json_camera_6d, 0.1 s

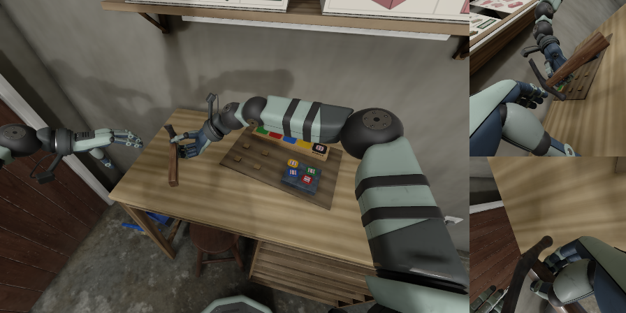R -177 -36 566, -99 13 -10, -1 56 83, 15, tips 12 26 104, 16 54 105, 3 54 105, -11 54 102. L -304 -4 536, 37 45 81, -80 60 3, 81, tips 13 11 103, 17 -89 104, 3 -89 105, -11 -90 102. Base. Head -8 48. Camera 589, 0 -67 -75
{"right": {"position": [-0.177, -0.036, 0.566], "rotation": [-0.168, -0.818, 0.550, -0.013, 0.559, 0.829], "gripper": 0.015, "thumb": [0.012, 0.026, 0.104], "index": [0.016, 0.054, 0.105], "middle": [0.003, 0.054, 0.105], "ring": [-0.011, 0.054, 0.102]}, "left": {"position": [-0.304, -0.004, 0.536], "rotation": [0.474, 0.659, -0.583, -0.798, 0.602, 0.033], "gripper": 0.081, "thumb": [0.013, 0.011, 0.103], "index": [0.017, -0.089, 0.104], "middle": [0.003, -0.089, 0.105], "ring": [-0.011, -0.090, 0.102]}, "base": [0.000, 0.000, 0.000], "head": [-0.139, 0.837]}

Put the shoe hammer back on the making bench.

{"right": {"position": [-0.174, -0.037, 0.566], "rotation": [-0.168, -0.823, 0.543, -0.012, 0.553, 0.833], "gripper": 0.000, "thumb": [0.013, 0.058, 0.088], "index": [0.017, 0.030, 0.094], "middle": [0.004, 0.041, 0.099], "ring": [-0.010, 0.050, 0.100]}, "left": {"position": [-0.304, -0.004, 0.536], "rotation": [0.474, 0.660, -0.583, -0.798, 0.602, 0.033], "gripper": 0.081, "thumb": [0.013, 0.011, 0.103], "index": [0.017, -0.089, 0.104], "middle": [0.003, -0.090, 0.105], "ring": [-0.010, -0.090, 0.102]}, "base": [0.000, 0.000, 0.000], "head": [-0.139, 0.837]}
